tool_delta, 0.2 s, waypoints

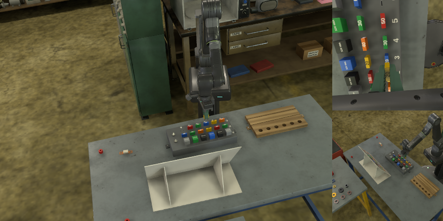R 92 1286 1467, 1 100 0, -22 0 98, 8. Base. Camera 1406, -6 64 76, 100 9 0

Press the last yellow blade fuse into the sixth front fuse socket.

R555499500500501500492 B500500500
